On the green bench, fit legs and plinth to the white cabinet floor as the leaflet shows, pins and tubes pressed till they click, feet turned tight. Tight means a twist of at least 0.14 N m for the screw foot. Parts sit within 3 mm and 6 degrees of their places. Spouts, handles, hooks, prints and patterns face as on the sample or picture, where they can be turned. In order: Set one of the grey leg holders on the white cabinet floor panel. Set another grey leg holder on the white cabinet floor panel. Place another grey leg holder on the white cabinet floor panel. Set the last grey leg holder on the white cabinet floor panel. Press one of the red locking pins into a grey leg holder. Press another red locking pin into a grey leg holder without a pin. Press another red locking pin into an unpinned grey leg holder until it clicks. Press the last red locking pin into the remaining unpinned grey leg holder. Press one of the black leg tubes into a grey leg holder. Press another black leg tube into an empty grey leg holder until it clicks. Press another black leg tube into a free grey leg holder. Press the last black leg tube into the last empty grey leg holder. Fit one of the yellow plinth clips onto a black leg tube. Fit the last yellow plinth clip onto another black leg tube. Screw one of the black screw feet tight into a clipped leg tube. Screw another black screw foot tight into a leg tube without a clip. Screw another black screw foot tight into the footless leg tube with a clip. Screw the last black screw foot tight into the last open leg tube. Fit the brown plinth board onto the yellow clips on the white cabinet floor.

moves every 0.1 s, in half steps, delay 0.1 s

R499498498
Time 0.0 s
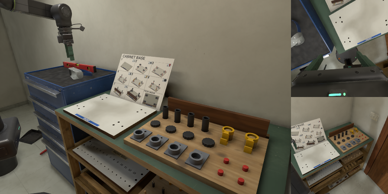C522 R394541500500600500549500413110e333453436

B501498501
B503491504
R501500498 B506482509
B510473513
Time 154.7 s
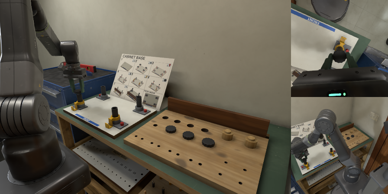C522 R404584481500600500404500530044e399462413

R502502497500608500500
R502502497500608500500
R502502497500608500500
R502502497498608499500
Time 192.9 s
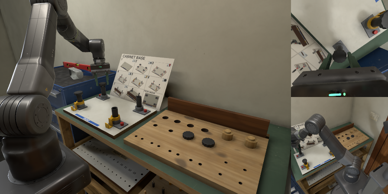C522 R430585513500600499404500473052e411477436

R502498497502456501500
R500498497500414500500
R500498497501396498500
R500498497500394500500
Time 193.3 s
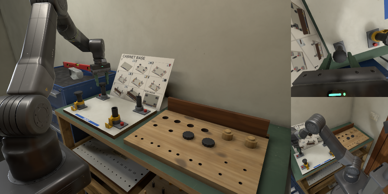C522 R430585513500600500418500442052e411477436

R500498497500392500500
R501498498500392500500
R501498498500394500500
R500498497500394500500
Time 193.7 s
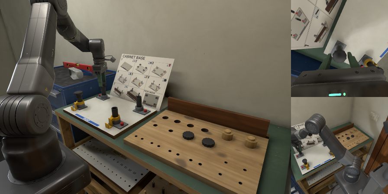C522 R430584513500600500496500400052e411477436

R500498497500392500500
R500498497500392500500
R502498497500394500500
R501498496500394500500
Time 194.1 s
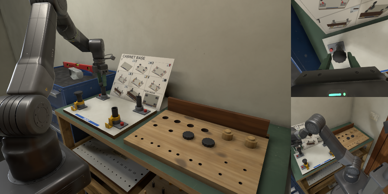C522 R430585513500600500563500422052e411477436

R500498497500392500500
R500498497500392500500
R501498498500392500500
R501498498500394500500
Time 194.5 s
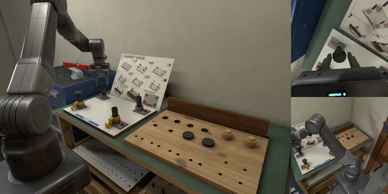C522 R430585513500600500600500503052e411477436

R500498497500394500500
R500498497500392500500
R500498497500392500500
R500498497500394500500
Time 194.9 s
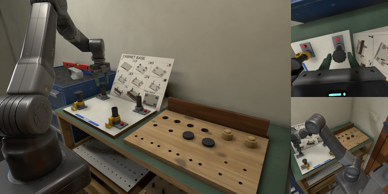C522 R430584513500600500574500568052e411477436

R500498497500394500500
R501498496500392500500
R502498497500392500500
R501498498500392500500
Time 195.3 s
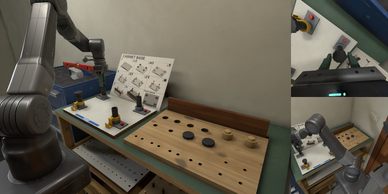C522 R430585512500600500491501600052e411477436

R500498497502392501500
R500498497502394501500
R500498497500394500500
R500500497500400500500
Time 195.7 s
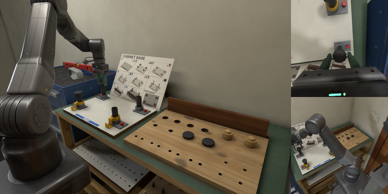C522 R430584513500600500421500562052e411477436

R500498497500438500500
hold
hold
R501498498500500500489
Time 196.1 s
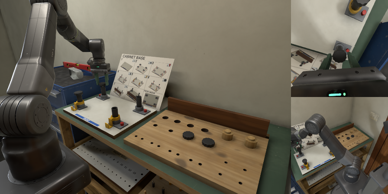C522 R430585513500600499404500528052e411477436

hold
hold
hold
R501498496502508501500
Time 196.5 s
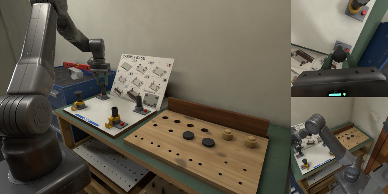C522 R430585513500600499404500528044e411477436

R501498496502546501500
R500498497500586500500
R500498497500604500500
R500498497500606500500
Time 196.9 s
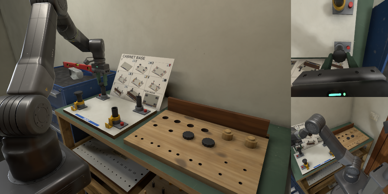C522 R430585513500600500425500566044e411477436

R500498497500606500500
R500498497500608500500
R500498497500608500500
R500498497500608500500
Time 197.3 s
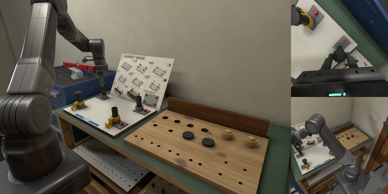C522 R430585513500600499487501599044e411477436

R501498498501608498500
R501500498501606498500
R500500497502606501500
R500500497502608501500
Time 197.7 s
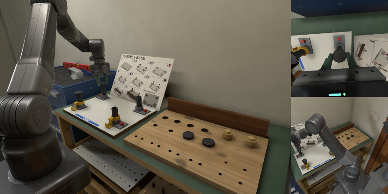C522 R430585513500600500563500578044e411477436

R500498497500608500500
R501498498500608500500
R501498498500608500500
R501498498500606500500
